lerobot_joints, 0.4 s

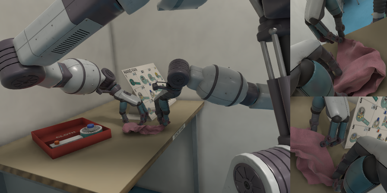R joints 39 17 -68 122 -6 -96 62, 444 124 40, 0 0 -100, 99 13 0, 0, tips 22 50 152, 30 68 154, 6 68 153. L joints 58 56 -64 97 104 -69 -85, 545 241 22, -1 -6 -100, 34 94 -6, 42, tips 21 -27 153, 30 -89 154, 6 -90 154. Torso joints 524. Base. Camera -432 378 358, 96 -20 -21, -22 -97 -8
{"right_j1.pos": 38.8, "right_j2.pos": 17.3, "right_j3.pos": -68.3, "right_j4.pos": 121.8, "right_j5.pos": -5.6, "right_j6.pos": -96.2, "right_j7.pos": 61.9, "right_grip.pos": 0, "right_thumb_x.pos": 22.1, "right_thumb_y.pos": 49.8, "right_thumb_z.pos": 151.6, "right_index_x.pos": 29.7, "right_index_y.pos": 67.6, "right_index_z.pos": 154.1, "right_middle_x.pos": 6.2, "right_middle_y.pos": 67.9, "right_middle_z.pos": 153.3, "left_j1.pos": 58.5, "left_j2.pos": 56.0, "left_j3.pos": -64.2, "left_j4.pos": 96.7, "left_j5.pos": 104.1, "left_j6.pos": -68.6, "left_j7.pos": -84.8, "left_grip.pos": 35, "left_thumb_x.pos": 21.3, "left_thumb_y.pos": -27.0, "left_thumb_z.pos": 153.2, "left_index_x.pos": 29.8, "left_index_y.pos": -89.4, "left_index_z.pos": 154.4, "left_middle_x.pos": 5.8, "left_middle_y.pos": -89.7, "left_middle_z.pos": 154.4, "t1.pos": 523.9, "forward.pos": 0.0, "left.pos": 0.0, "turn_left.pos": 0.0}

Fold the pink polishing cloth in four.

{"right_j1.pos": 38.9, "right_j2.pos": 17.3, "right_j3.pos": -68.2, "right_j4.pos": 121.8, "right_j5.pos": -5.6, "right_j6.pos": -96.3, "right_j7.pos": 61.8, "right_grip.pos": 0, "right_thumb_x.pos": 22.1, "right_thumb_y.pos": 56.2, "right_thumb_z.pos": 149.4, "right_index_x.pos": 29.1, "right_index_y.pos": 60.9, "right_index_z.pos": 151.3, "right_middle_x.pos": 6.3, "right_middle_y.pos": 66.6, "right_middle_z.pos": 152.8, "left_j1.pos": 58.3, "left_j2.pos": 55.9, "left_j3.pos": -64.1, "left_j4.pos": 96.3, "left_j5.pos": 104.3, "left_j6.pos": -68.5, "left_j7.pos": -85.2, "left_grip.pos": 26, "left_thumb_x.pos": 22.4, "left_thumb_y.pos": -37.3, "left_thumb_z.pos": 151.2, "left_index_x.pos": 29.8, "left_index_y.pos": -83.7, "left_index_z.pos": 153.4, "left_middle_x.pos": 5.8, "left_middle_y.pos": -85.9, "left_middle_z.pos": 153.4, "t1.pos": 523.6, "forward.pos": 0.1, "left.pos": 0.0, "turn_left.pos": 0.0}
